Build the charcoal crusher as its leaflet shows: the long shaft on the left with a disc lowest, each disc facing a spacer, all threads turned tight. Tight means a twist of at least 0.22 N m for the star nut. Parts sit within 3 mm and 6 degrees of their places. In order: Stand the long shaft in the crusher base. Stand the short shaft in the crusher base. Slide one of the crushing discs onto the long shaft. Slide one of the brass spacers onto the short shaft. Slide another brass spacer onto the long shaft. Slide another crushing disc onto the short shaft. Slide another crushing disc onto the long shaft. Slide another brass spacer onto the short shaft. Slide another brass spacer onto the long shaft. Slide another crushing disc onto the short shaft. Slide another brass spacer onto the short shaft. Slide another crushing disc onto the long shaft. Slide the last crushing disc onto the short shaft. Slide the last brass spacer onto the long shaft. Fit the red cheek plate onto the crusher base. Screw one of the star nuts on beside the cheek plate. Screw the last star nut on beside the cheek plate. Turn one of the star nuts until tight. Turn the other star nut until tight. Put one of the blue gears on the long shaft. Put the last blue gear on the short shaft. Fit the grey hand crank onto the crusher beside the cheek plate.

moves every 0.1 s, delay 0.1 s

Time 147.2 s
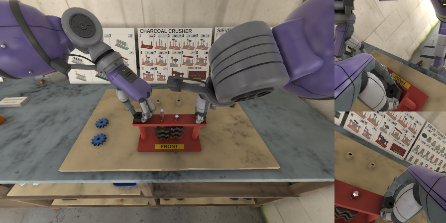C546 R524565310499600500529501596020t518529624i524564625m505566625r490543556e593500279 L479565310500600500410500544020t514470624i523434625m505436625r490457556e400518279 E500545

R505499500500528499500e475491511 L501499497500529500500
R505499500500528498500e474489509 L501499496500528500500
R504499499500529498500e474492509 L500499497500529500500
R504499499500528498500e478496509 L500499497500528500500
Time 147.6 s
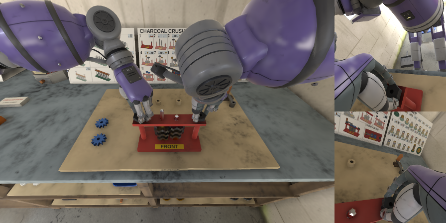C546 R524565310499600500566501575020t517529624i523563624m505566625r490543556e582496284 L479565310501600500436501577020t514471624i523434625m505437625r490457556e408519286 E500545

R504499499499528498500e480498508 L500499497500529501500
R504499498499528498500t496527490 L500499497500529501500
R504499498499526498500t497520494i499493498m500491497e484497504 L499499497500526500500t504481494i499510497m500506498
R504500498500517498500t499506498i500498499m500497499e489494501 L499499497500517500500t501494498i500503499m500502499
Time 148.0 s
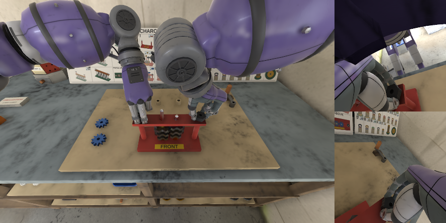C546 R524565310499600500591501543021t517528624i523563624m505565625r490543556e573495288 L479565310501600500473500596020t515471624i523434625m505437625r490457556e417519292 E500545

R503500497500506499500t501500500i500501500m500501500e496497500 L499500498t500501500i500499500m500499500
R503500497499498499500t500500499i500502500m500502500 L499500498500498501500t500501500i500498500m500498500
R502500498499488499500t499499500i499503500m500503500 L499500498500489500500t500501500i500498500m500497500
R502500499500470499500t498499500i499503500m500503500 L499500499501471500500t500501500i500497500m500497500e476498488
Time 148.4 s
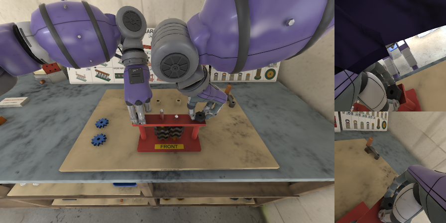C546 R525565310499600500593501537025t520525624i524564624m505567625r490543556e570494288 L479565310500600500478500598025t514474624i523433625m505436625r490457556e420520293 E500545

R501500499500453499500t496494500i500507500m500506500r500499502 L499500499500454500500t501505500i500494500m500492500r500501502
R501499498500445498500t495493500i500509501m500506501r500499505e541504482 L499499499500445500500t503507500i500494500m501492500r500501505e458497473
R501499499500445499500t494494500i500506501m501504501r500497506e549515479 L499500499500445499500t504506500r500502508
R501499500500444499500t497498500r500498506 L499500500500444499500t502503500r500502506
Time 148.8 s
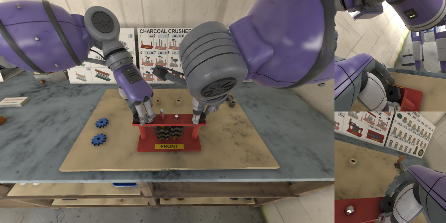C546 R525565310500600500548501588038t516519624i524573625m505573625r490542559e582495283 L479565310499600500421499562038t514480624i523427625m506427625r490458559e407519286 E500545

R501500500500446499500t499500500m501501500r500499505 L500500500500446499500t501500500i501500500r500501505e467491466
R501501500500448500500r500500504 L500499500500448499500t499499500
R501500500500452500500t501501500 L500499500500453499500r500500502e483481474
R501500501500456500500 L500500500500457499500
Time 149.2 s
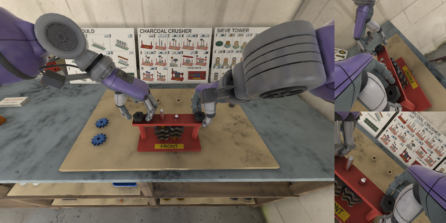C546 R525565310500600499472501596041t515518624i523574625m506574626r490540565e604505271 L479565310500600500401500488040t515482624i524426625m506426625r490460565e393515272 E500545

R501500502500458501500 L500499500500458500500
R501500502500458501500 L500500499500458500500e500492496
R501500501500459500500 L501500500500459500500e503503506
R500500501500458500500e501517506 L500500501500457499500
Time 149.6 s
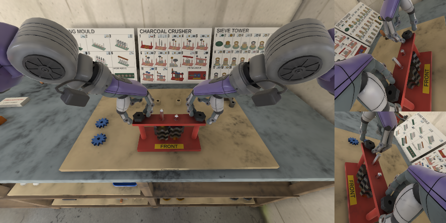C546 R525565310500600500421501561040t515519625i523574625m506574626r490540566e612513264 L478565310500600500426499432040t515481624i524426625m506426625r490460566e390508267 E500545

R500501501500455500500e496527515 L500500501500454499500
R501501500500450500500 L501499501500450500500
R500500500500446500500 L501499501500446500500
R500500500500446500500 L500499501500446500500e551478531
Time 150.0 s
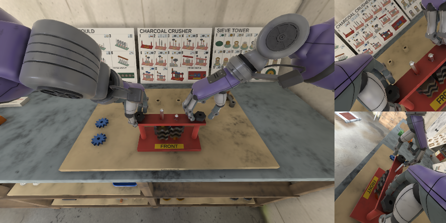C546 R525565310501600500400501495040t515519625i523574625m506574626r490540566e609521270 L479565310501600500489500401040t515481624i524426625m506426625r490460566e399505275 E500545

R499501500500445500500 L500501500500445501500
R499500500500444500500e461502534 L500500500499444501500e554487525
R500501500500444500500t500506500i500495500m500494500 L500501500499444501500t500495500i500504500m500504500
R500500500500445499500t500511500i500489500m500489500e459498526 L500500499499445501500t500489500i500510500m500510500e544487511
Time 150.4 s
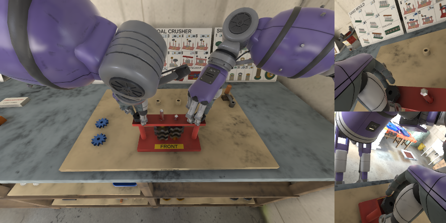C546 R525565310499600500437499423040t515519625i523574625m506574626r490540566e595524284 L479565310501600500566499425040t515481624i524426625m506426625r490460566e420498287 E500545

R500500500500456499500t500512500i500489500m500488500 L501500499500456500500t500488500i500511500m500511500
R500499500501477499500t500504499i500499500m500498499 L501499500500477500500t500499500i499500500m500499500e516493501
Rt501513495i499496497m499495496r500501498 Lt501493498i499502499m500503498r500500499
Rt501523491i498490495m499491494r500500497 Lt503483494i498507497m500508496r500500497
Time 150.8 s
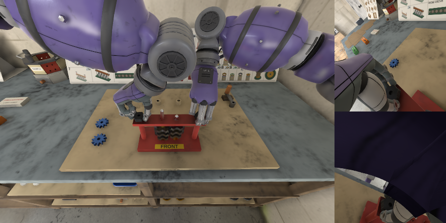C546 R525565310499600500483499401026t516526625i524568626m507567626r490540566e583524292 L479565310500600500594500467028t514474625i524431626m506430626r490460566e434494290 E500545

Rt502524491i499488496m499489495r500500497 Lt503476491i498512496m500513495
R500499500500506499500t502525492i499487497m500487496r500500497 L500500500500506500500t503478492r500500497
R500499500500517499500t501517495i499490498m500491497r500500497 L500500500500517500500t503476492i499514496m499515495r500500497
R500499500500526500500t501515495i498492498r500500497e518497490 L500499500500526500500
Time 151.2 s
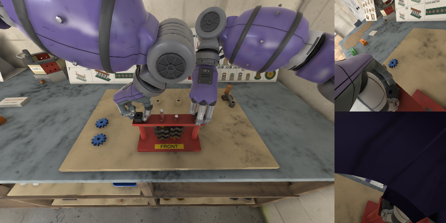C546 R525565310500600500476500403022t516529624i524566625m506567625r490540562e583524292 L479565310500600500592500460024t515471623i523432625m506431625r490460562e433494289 E500545

R500499500500529500500t501516495r500500497 L500499500500529500500r500500497
R500499500500529500500t501517495i498491498r500501497 L500500500500529500500r500499497
R500500500501529501500t501520494i499489497m500489496 L501500500501528500500
R500500501501529500500t501517495i499490498m500491497r500501498 L501500500501529499500
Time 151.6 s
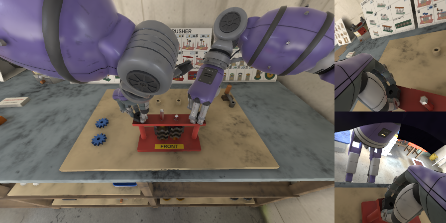C546 R525565310501600500438500422023t516529624i523566625m506567625r490541558e592524287 L479565310500600500567500425024t515472624i524433625m505432625r490459558e426494287 E500545

R501499501500529500500t501520493i499489496m500490496r500501499e521497483 L501500500500529499500t502476491m500513495r500499498e474503488
R501499501500529500500t501522492i498488496m500488495r500501499 L501500500500529500500e472509489
R501500501501530500500t501524491i498487496r500501499 L501499500500529500500e470520491
R501499501501529500500m499487495 L500500500500529500500r499499499
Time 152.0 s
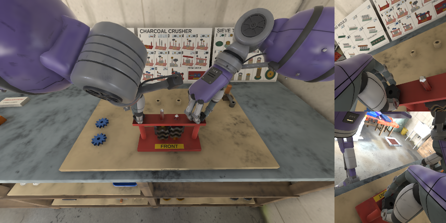C546 R525565310501600499410500456022t516529624i524566625m507567625r490542556e601523280 L479565310500600500528500404024t514471623i524433625m505432625r490458556e414496283 E500545

R501499501500529501500t501523492 L501500500500529500500
R501499501500529501500 L501499500500528500500
R501499502501530500500t501525491i497487496m500485495e513492483 L501500500500529500500e474511482
R501499502501529499500 L501500500500529499500
